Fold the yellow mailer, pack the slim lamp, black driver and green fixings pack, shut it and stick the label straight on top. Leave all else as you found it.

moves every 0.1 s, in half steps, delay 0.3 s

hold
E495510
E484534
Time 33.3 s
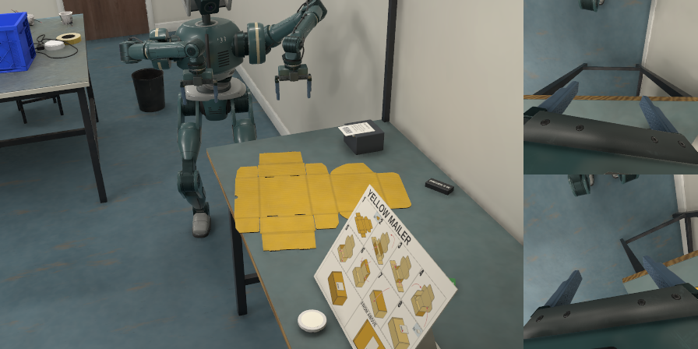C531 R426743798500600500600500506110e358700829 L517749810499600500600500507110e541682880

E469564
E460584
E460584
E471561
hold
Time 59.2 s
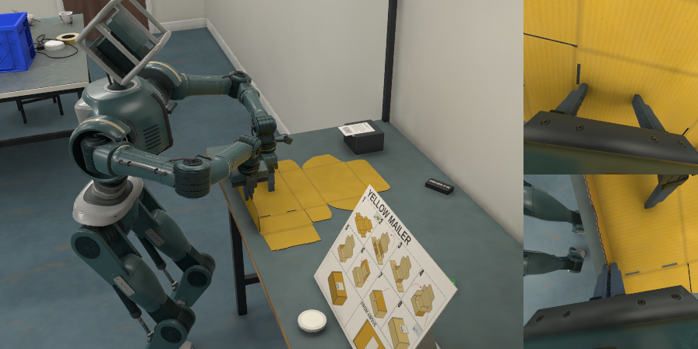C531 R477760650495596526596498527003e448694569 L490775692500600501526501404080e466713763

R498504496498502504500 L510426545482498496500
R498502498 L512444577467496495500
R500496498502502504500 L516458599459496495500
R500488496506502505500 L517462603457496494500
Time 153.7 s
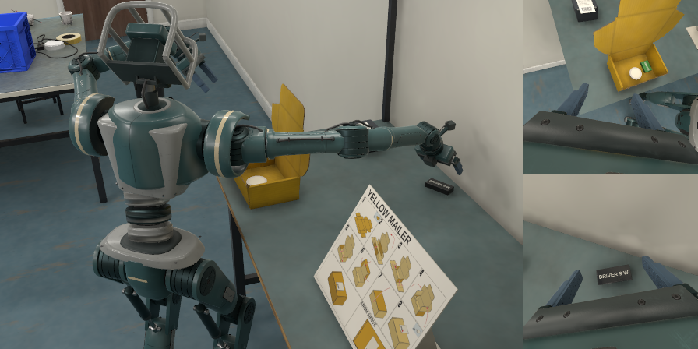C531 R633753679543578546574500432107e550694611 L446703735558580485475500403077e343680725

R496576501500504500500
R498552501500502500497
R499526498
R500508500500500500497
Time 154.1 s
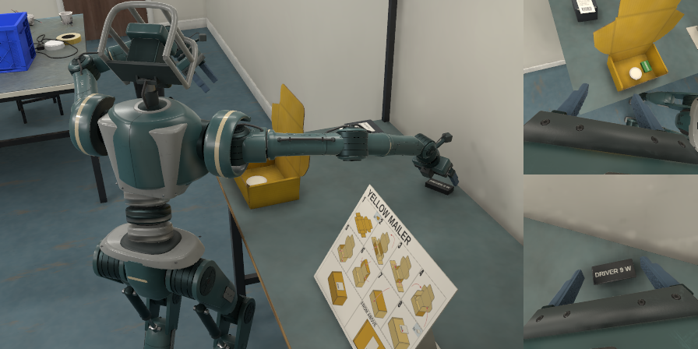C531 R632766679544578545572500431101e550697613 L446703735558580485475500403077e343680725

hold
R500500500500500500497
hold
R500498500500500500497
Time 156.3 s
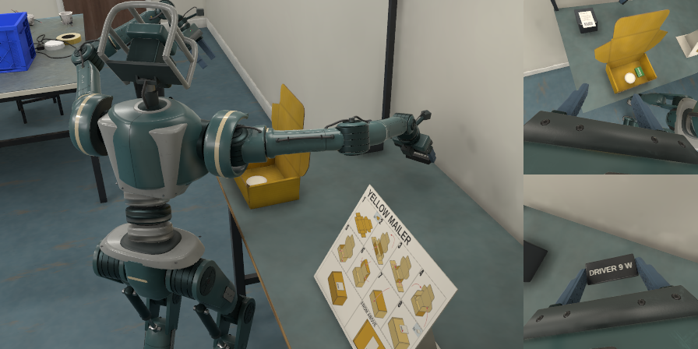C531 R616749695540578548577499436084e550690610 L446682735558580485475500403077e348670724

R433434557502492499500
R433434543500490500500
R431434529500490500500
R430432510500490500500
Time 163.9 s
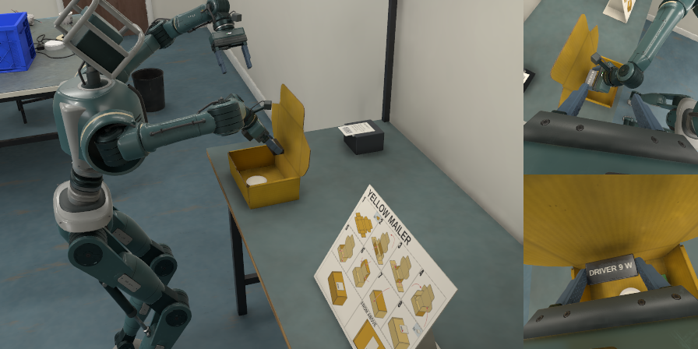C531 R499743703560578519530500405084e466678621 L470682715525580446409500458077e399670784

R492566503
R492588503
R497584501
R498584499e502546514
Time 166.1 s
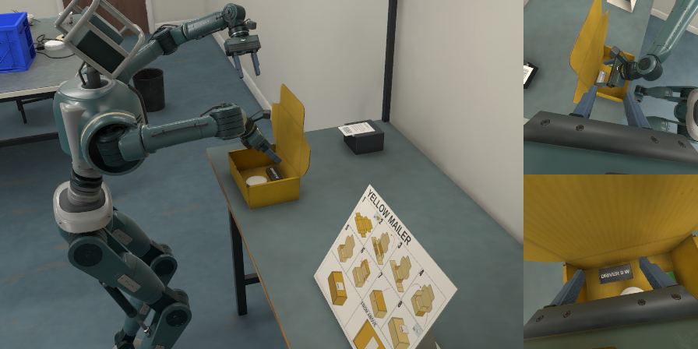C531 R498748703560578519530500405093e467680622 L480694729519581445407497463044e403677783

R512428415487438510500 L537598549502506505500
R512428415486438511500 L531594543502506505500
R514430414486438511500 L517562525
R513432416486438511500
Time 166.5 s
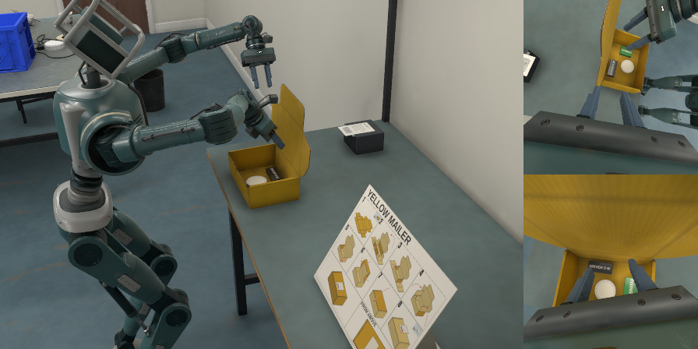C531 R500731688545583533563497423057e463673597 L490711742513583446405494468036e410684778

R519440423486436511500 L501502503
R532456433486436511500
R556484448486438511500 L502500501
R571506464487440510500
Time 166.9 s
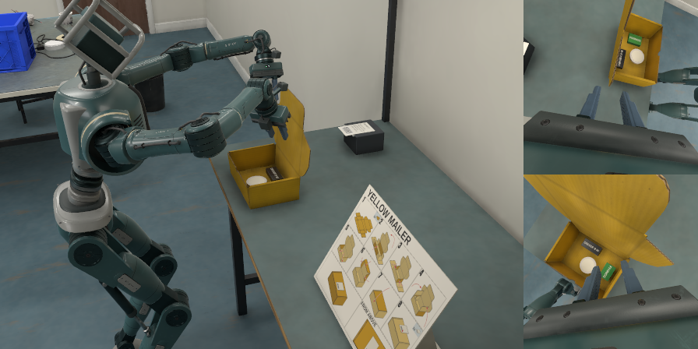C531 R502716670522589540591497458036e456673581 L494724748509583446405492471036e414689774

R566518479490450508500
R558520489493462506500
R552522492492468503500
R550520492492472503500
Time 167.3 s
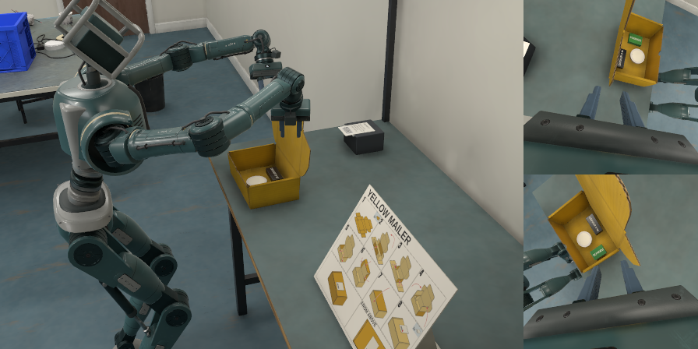C531 R512711658497593536600503501036e460674588 L494724748510584446405492471036e414689774

R535514496495482502500
R516508498497492501500
hold
R501500498
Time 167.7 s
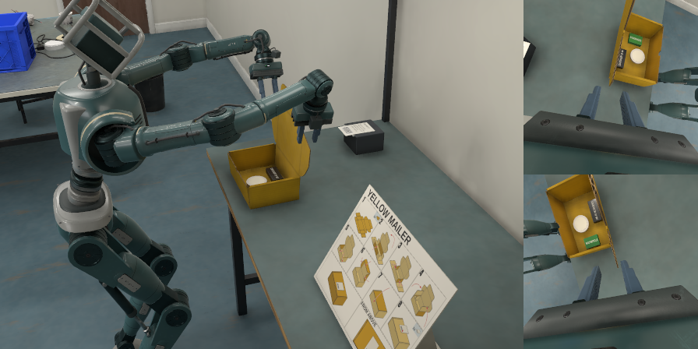C531 R523715656485594529596508526036e466677607 L494724748510584446405492471036e414689774

R500500500 L501502498
R496514505 L500514489
R491532511501500498482 L501528478500500500482
R491544516 L503538475
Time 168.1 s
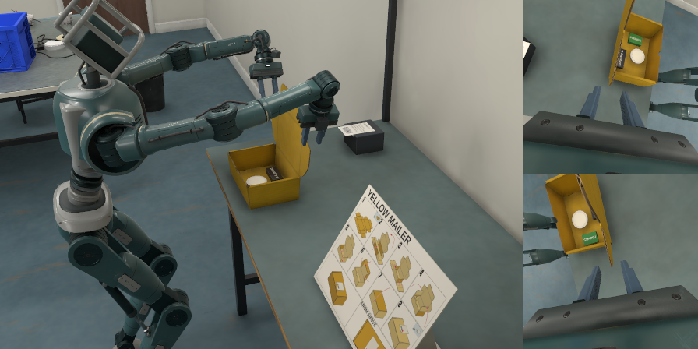C531 R525716656483595528595509529036e466678612 L494724748510584446405492471036e414689774

R492544514500500500500 L504538476
R492544514 L504538476
R492542512500500500495 L504536476500500500495
R494532508500502500500 L502528481500498500500
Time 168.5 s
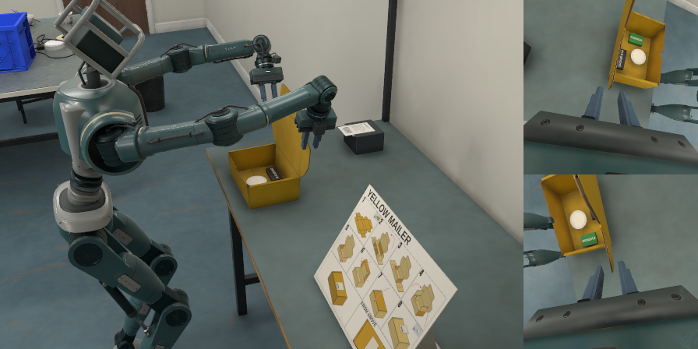C531 R524721658484595528595508529022e467680609 L494729745510584446405492471022e414691775

R496518505500504500487 L500516489500496500487
R495506502500508500500 L497506497500492500500
R492502499500512500500 L495502498502486501500
R487500499498530499500e491486461 L490500493502470501500
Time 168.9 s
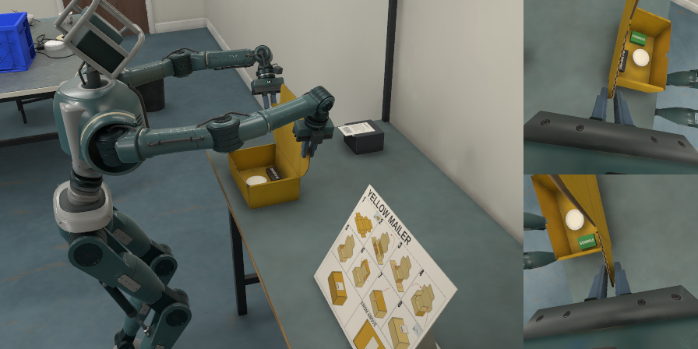C531 R522730660484595527595508529013e467684607 L495736740510584446405492470013e415695774

R478500499496548498500 L482498487504452502500e448488551
R471500500496560498500 L476498480504440502500e444476552
R470500504496564498500 L475498478504436502500e448472542
R471500507496564498500 L478498475504436502500
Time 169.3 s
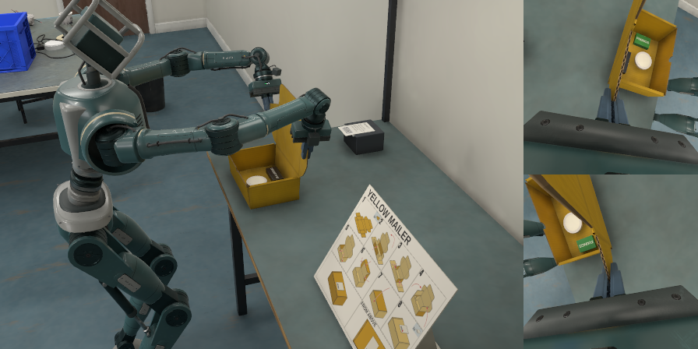C531 R521730660488595528598508518002e466683602 L494736739516584448409492459002e411695779

R472500509496562498500 L481498474504436502500
R470500513497562497500 L484500471503438499500
R471502516498564495500 L487500470503438497500
R472502518499562493500 L488502468502436496500
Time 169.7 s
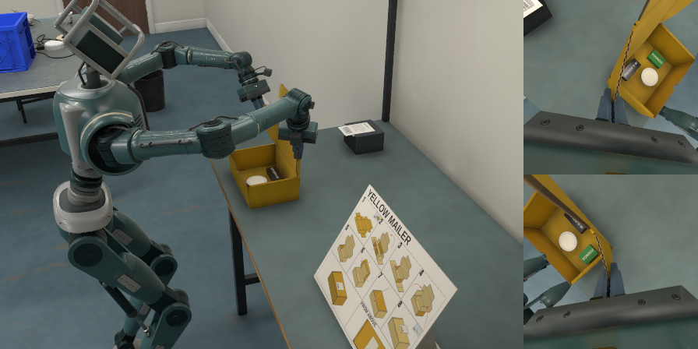C531 R515730660502596528596506473002e462678591 L489736735536586463436494424002e400690787

R474504519501562494500 L491504467502436496500
R475504522501562492500e496470514 L493506466501438494500
R475506522502562490500e497468521 L495508467500438491500
R475508522507558485500 L495512467499438487500
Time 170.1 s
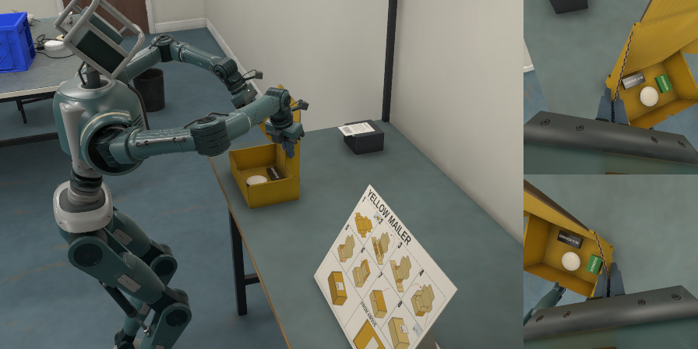C531 R509730663518596522574502433002e460674587 L485736729551585487476499403002e401684787

R474512519510556483500 L494514469500442480500
R471522511514542469500 L487524475503456469500
R467532501517524457500 L481534483509474456500
R466540493518508449500 L476542489512490448500
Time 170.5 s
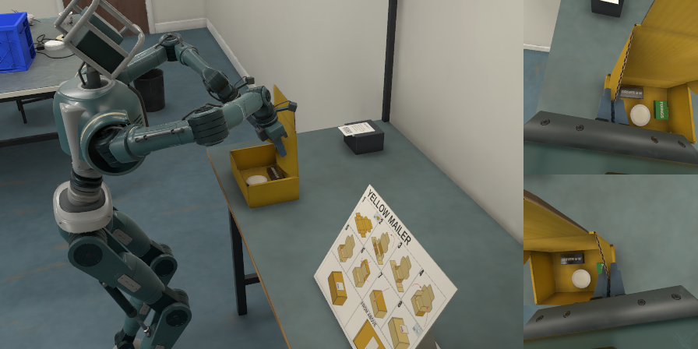C531 R504731667534593513538500407002e459668590 L484737723559580513521501402002e410681778

R468544492517502446500 L478544495515496447500e524546476
R477534496515500463500 L484534502516510463500
R489516500507500484500 L491516511518524488500e491488511
L494504513514522502500e484470521
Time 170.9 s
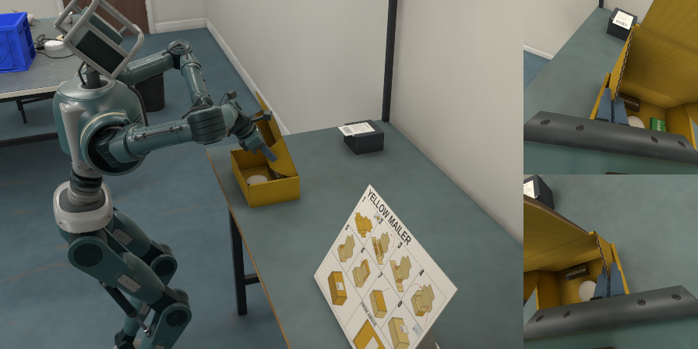C531 R497736667562577515518504402002e459669589 L480743718576557530540496408002e417687770

R501502503501498503500 L499500508506510505500
hold
hold
R496500500502498501516
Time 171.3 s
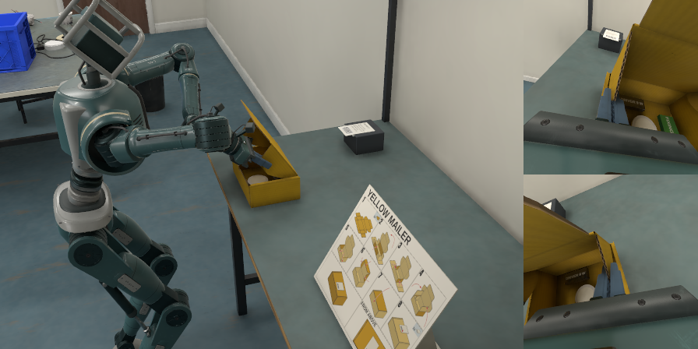C531 R494740667575563518519506402002e460674589 L477747720588541526527501404002e417687771

R488490497
R460464491e485478485
R442442478501498503540e473464468
R469450456499486517500
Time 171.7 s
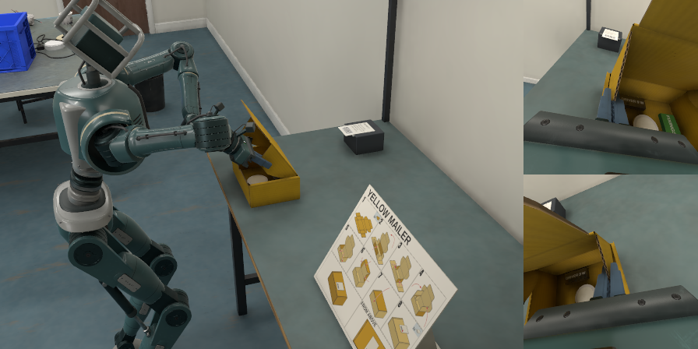C531 R494740666575564518519506402005e460674589 L477747720588541525527502404002e417687771

R516472435500472530500e418500371
R540478435497462536500e415508385
R539466456487458534500e446494441
R536454479477452531500e484492486
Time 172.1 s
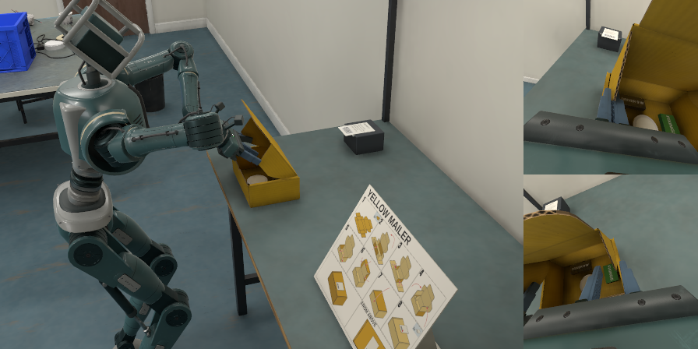C531 R486732662571567522523507403036e454669580 L477747720587542525526502404002e417686771

R532442492468446532500e518490523
R527436503464440532500
R517432521463434529500
R509436535464432521500
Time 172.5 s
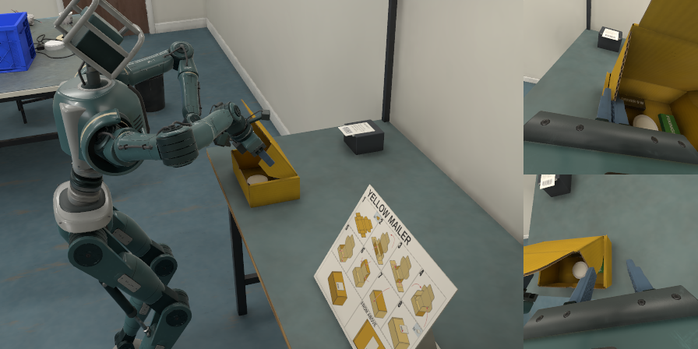C531 R494725652544584532548508413054e443669565 L477747720587542525527502404002e417687771

R499442552466428511500
R491446568471426502500
R485452579472426498500
R483462582474428499500
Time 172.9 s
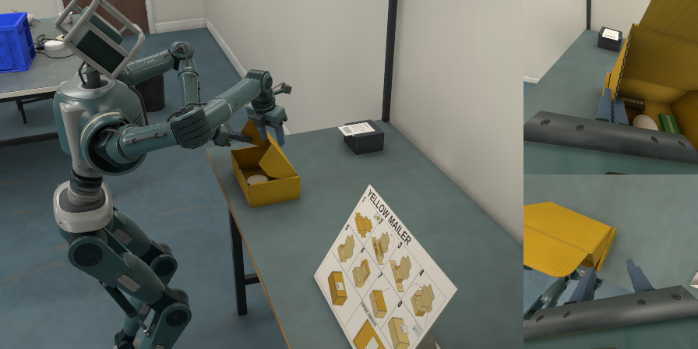C531 R498711655513597521581502442054e451662580 L477747720587542525527502404002e417687771

R480482589482438501500e511482608
R476506597490448502500
R474524602496456505500
R473534595498464505500
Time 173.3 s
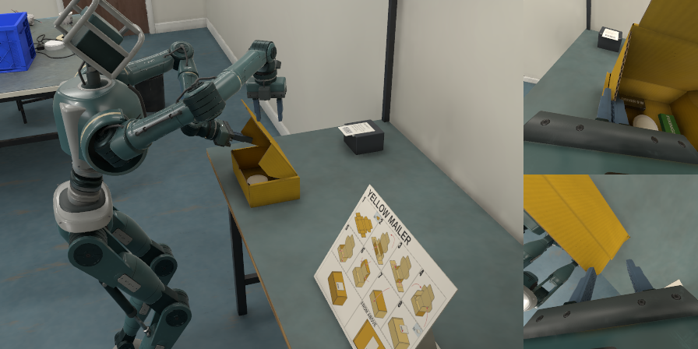C531 R495701671505600505600496491054e457656602 L477747720587542525527502404002e417687771

R471544555498480504500
R470550513
R471554491
R474560490500500500500
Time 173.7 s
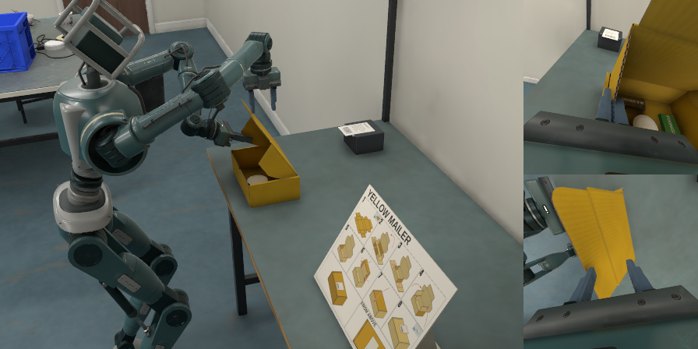C531 R489704691501600500597499524054e459657622 L477747720587542525527502404002e417687771

R485566493
R501566498e510518493
R517564501e510522502
R526554505e509524509 L498500499499500502516
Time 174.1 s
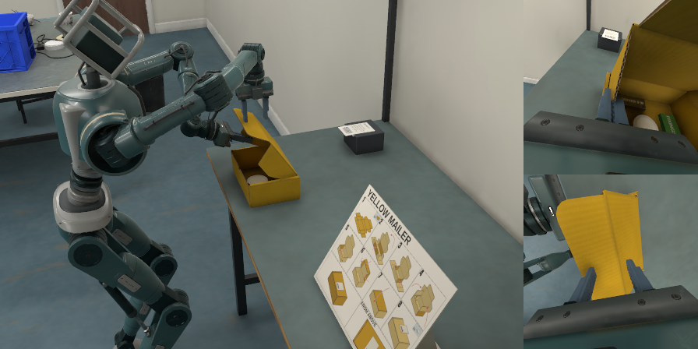C531 R483714692500600500596500528055e460660621 L477747720588541525527502404002e417687771

R521540503e506520505 L495498498500500500500
R513522499501500498497 L483490494
R505512498502500496500 L446474483
R505516498502500496497 L420462484497502503500e490478507
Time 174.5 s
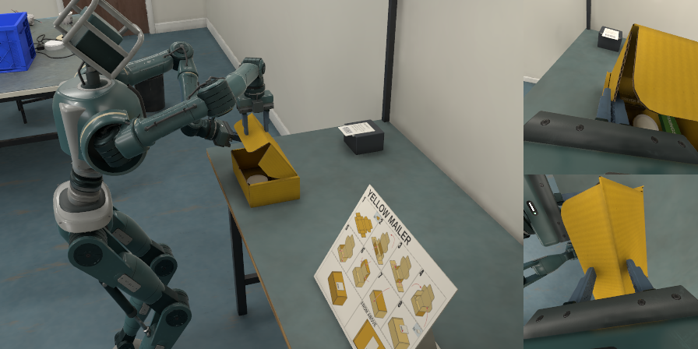C531 R484725693500600500596500528055e462665621 L477747720587542525527502404007e417687771

R507518499500502496500 L434470521486512516500e439460563
R507520499501502494500 L462486564476520529482e377454614
R506520501501500494500 L481492586471522535500e339458621
R504514500502500496500 L490494557478516525500
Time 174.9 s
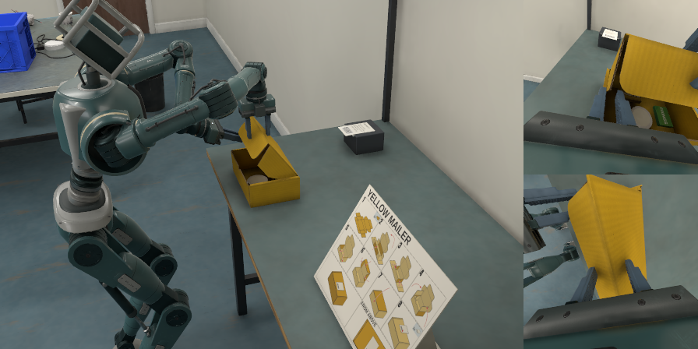C531 R485728693501600501596498528051e463666621 L467742717587542524526501403018e416685772

L497496521
L502502501498502504500
R505506498
hold
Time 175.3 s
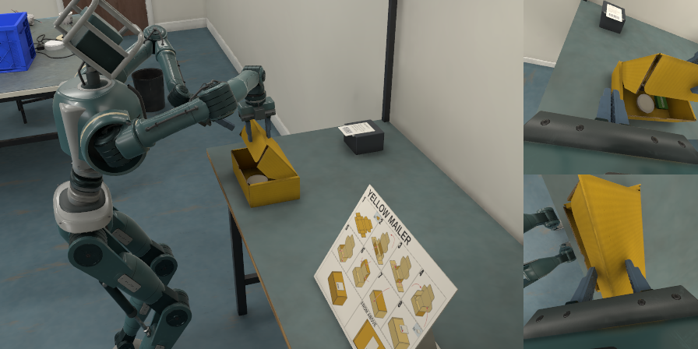C531 R486731693505600501596495528051e463666621 L461740731579562505515489402000e390677792

R500500500500500500500
hold
hold
hold
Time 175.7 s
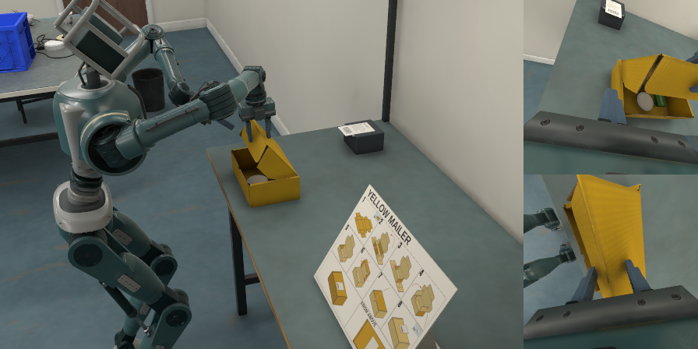C531 R486731693504600502596495528050e463666621 L461740731578563503514488402000e389677792

hold
R499514497503500488500 L501496527492504518500
R494526495506500476500 L502492554484506537500
R490536493509502471500 L505484568479506543500e429476521
R488538492509502471500 L509482563479506543500e454494514
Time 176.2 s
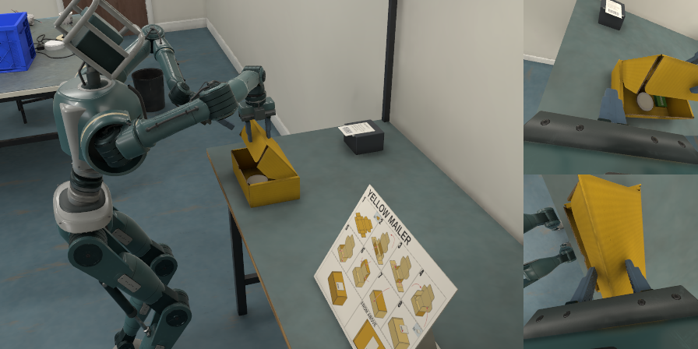C531 R486731693504600501596495528051e463666621 L461740731578563504514488402000e389677792

R488538492509500469503 L510484555479504541500e478510510
R486540492508500467500 L505490533488504527500
R484542493508500467500
R482542492508500467497 L500500500
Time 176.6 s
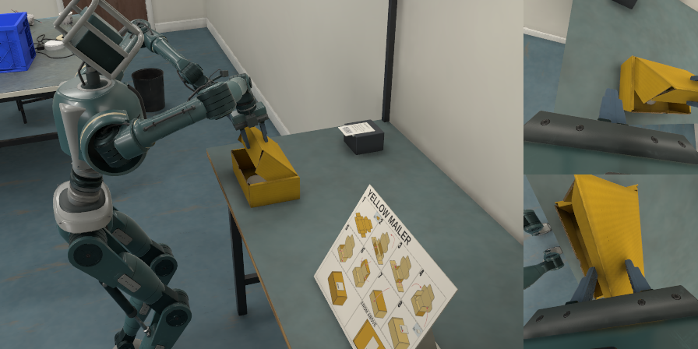C531 R484736693523597507593476526051e462664617 L462737743557582492515480403000e377673796

R484540493509500469500
R487526494506500481500
Re498498510
hold
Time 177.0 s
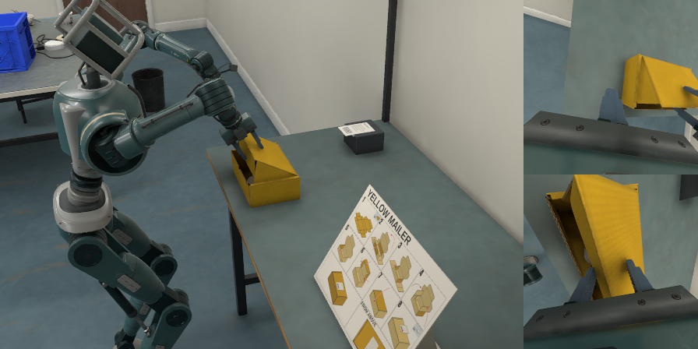C531 R481743692546588513584452524053e461662618 L463736747546587486516476404000e376674797

R498504499500500500500
hold
hold
hold
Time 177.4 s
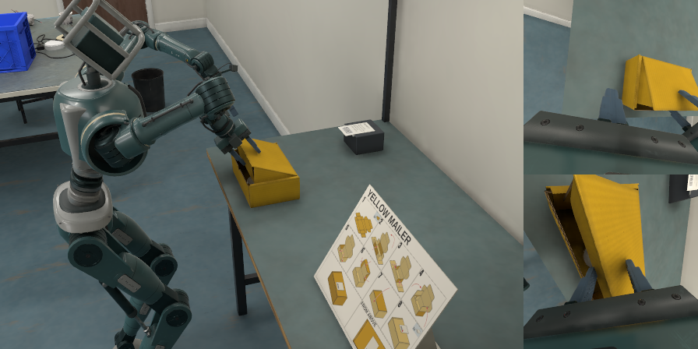C531 R479746691554583516580444522053e461661620 L463736747546588486516477404000e376674797

R486500496495500511509
R475500493493500521523
R470504493492502527500
R474510495493502530516
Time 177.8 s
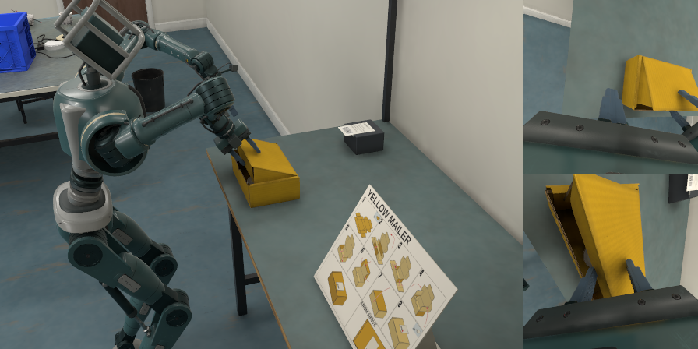C531 R479747691554582516579443522053e461662620 L463736747546587486516477404000e376674797

R476518494492500533500
R479526493491500535500
R483530494491500529500
R488532497494500517500
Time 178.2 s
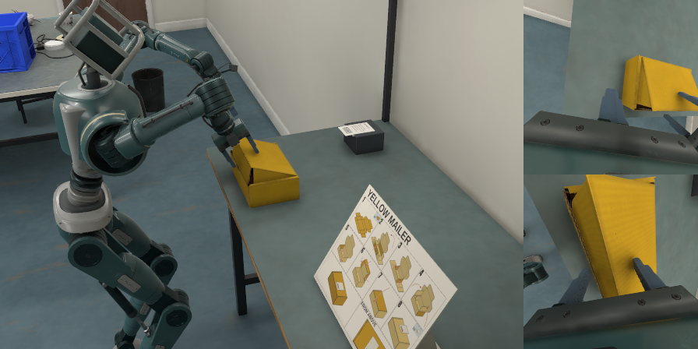C531 R474747690540591511588459524080e461662618 L463736747547587486516477404000e376674797

R492530499
R496526498
R498516499499500502500
R500502500
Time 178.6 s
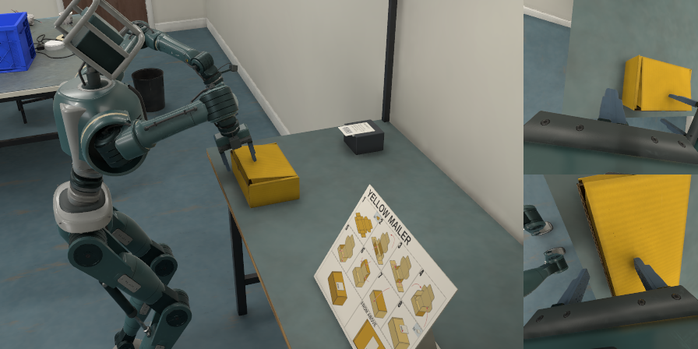C531 R471753689521597506594478526080e463667618 L463736747546588486516477404000e376674797

R496476498
R495448498
R495434498e485462485
R494438499
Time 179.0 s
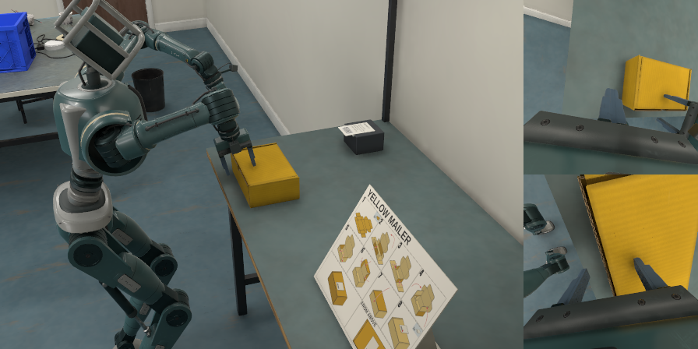C531 R470756689520598506594479526080e464669619 L463736747546588486516477404000e376674797

R496462500
R498486499
hold
R500500500
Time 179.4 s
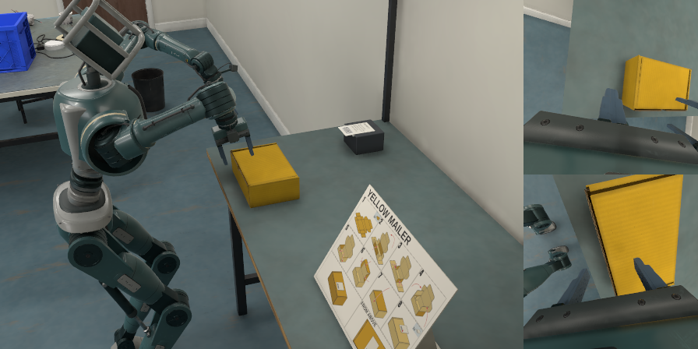C531 R469744688520598506594479526080e461663616 L463736747546587486516477404000e376674797

hold
B504504507
B510512518
B517521530
B522528539
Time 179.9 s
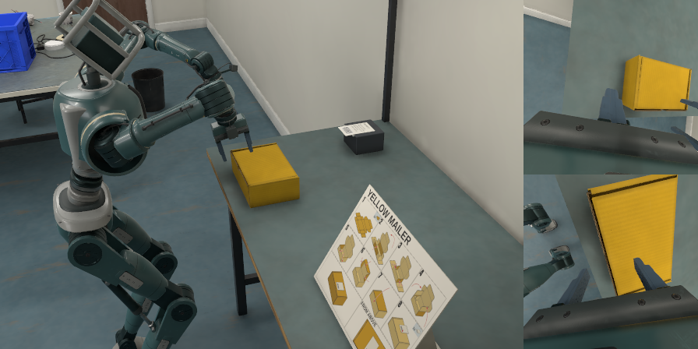C531 R468742688520598506594479526080e461662615 L463736747546588486516477404000e376674797

B525532545
B525533547
B523530543
B519525535
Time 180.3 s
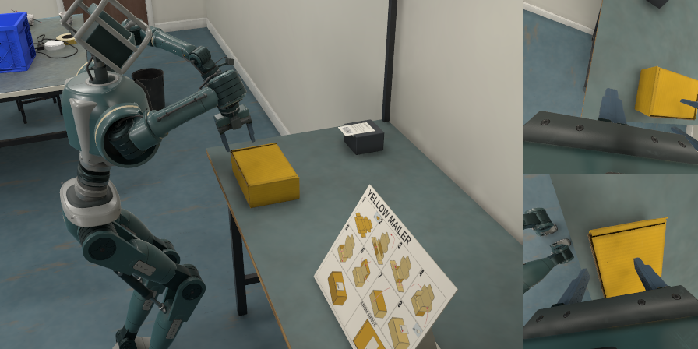C531 R470742709519598508591479535080e468662632 L459736767548588491525477406000e369674806

B513517525
B506508512
hold
hold
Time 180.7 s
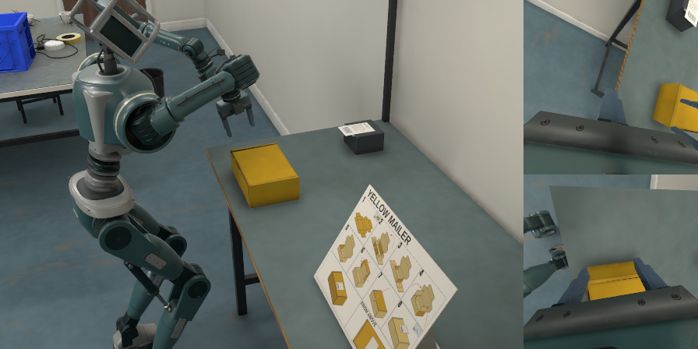C531 R469743736518598509587479545080e476662661 L451736793548587496535476410000e357674822

hold
hold
hold
hold
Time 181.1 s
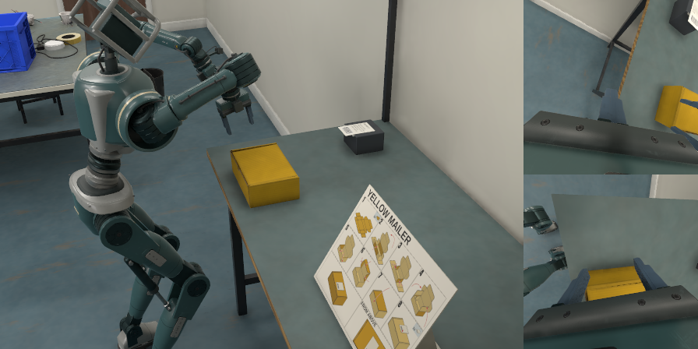C531 R468742738518598510586479546080e477662666 L450736794548587497536477410000e354674824

R542500504505504486460
R583502510512506471460
R603502512515508464460
R603502512515508464462
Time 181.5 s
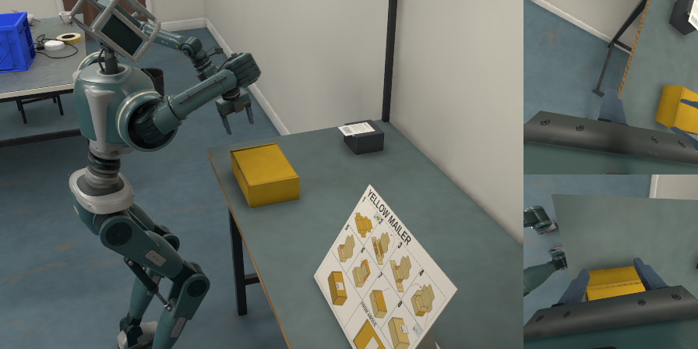C531 R469742738519598510586478546079e477662665 L450736795548588497537477410000e354674824

R605500513515508464500e502502501
R603502512515506464500e503508502
R602500514515506464500e514532498
R602502514515508464500e520546493
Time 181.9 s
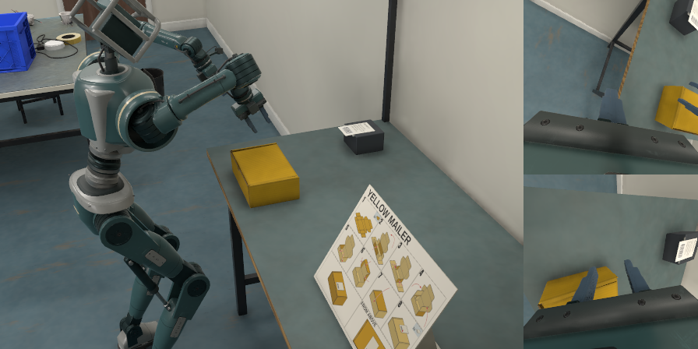C531 R490743741543588518580453538044e477662664 L450736795548587497537477410000e354674824

R603502512516508465500e522558494
R604502511515508464500e517554500
R603502512515508464500e511544508
R602500514515508464500
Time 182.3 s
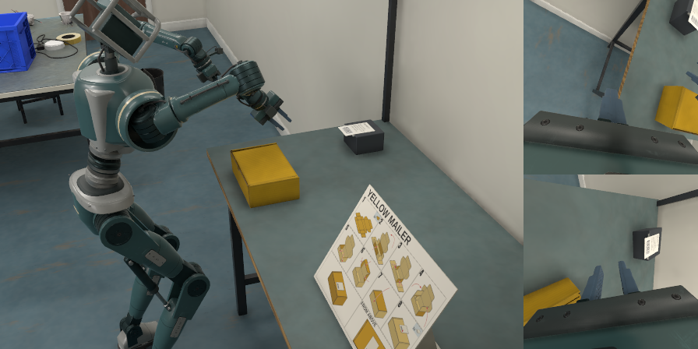C531 R512743744566572523566430528028e480667664 L450736795548588497537477410000e354674824

R602502514515506464500
R596502512515506466500
R561502506508504479500
hold
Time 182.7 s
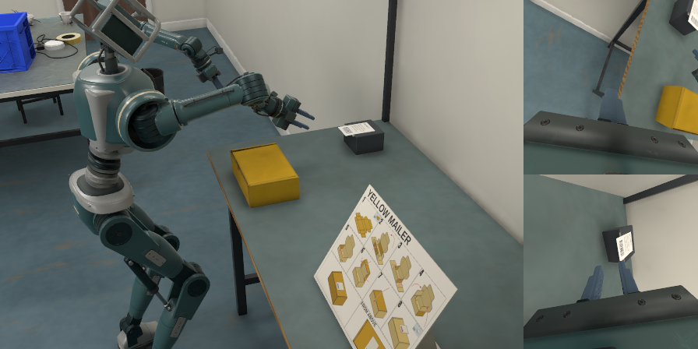C531 R533743746583550525547413516028e482677666 L450736795548587497537477410000e354674824

R502498501501500498500
hold
R500502500
R504506501
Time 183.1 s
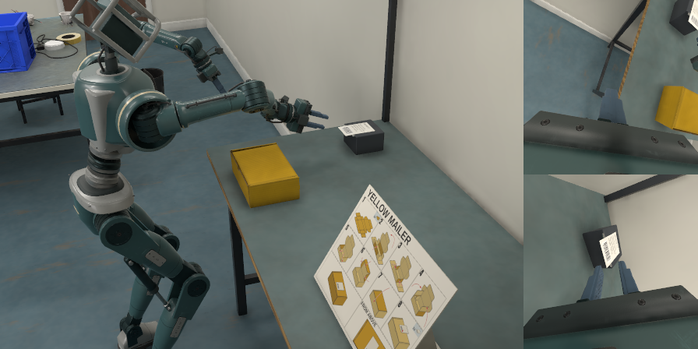C531 R544743747589538526536407511028e483684669 L450736795548587497537477410000e354674824

R525526506500502500500
R548548513
R555556516
R554546515500502500500
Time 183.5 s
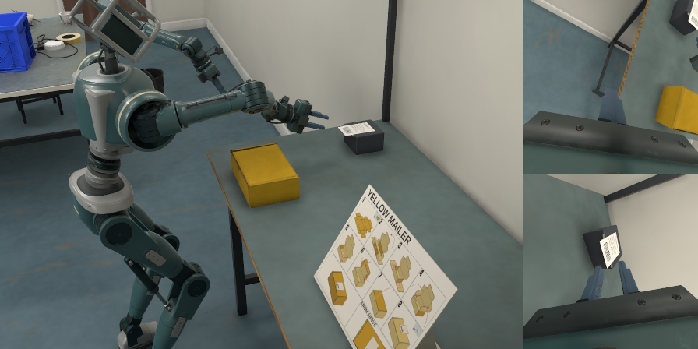C531 R545744747589538526536407510028e483685669 L450736795548587497537477410000e354674824

R545528514
R539514512
R537506510
R536506509500498500486
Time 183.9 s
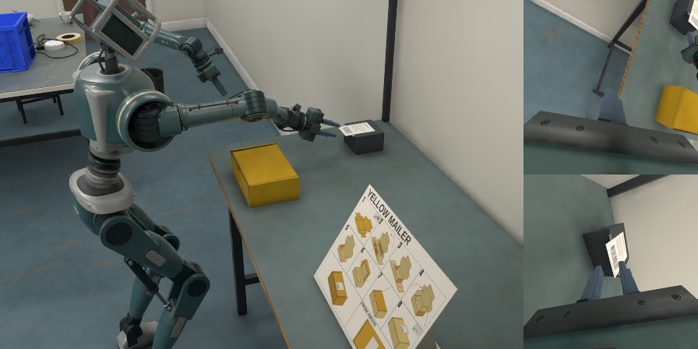C531 R556754750590538524536407510028e482695676 L450736795548588497537477410000e354674824

R524502508
R510500503500500500474
R500492503
R499488502
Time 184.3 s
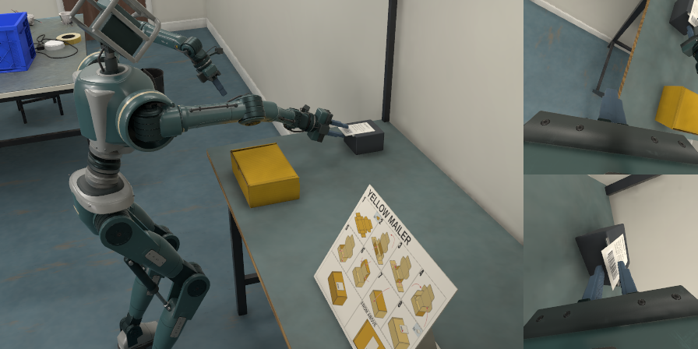C531 R564755752589538525536407510021e480700681 L450736795548588497537477410000e354674824

R497502500
hold
R497502500
hold
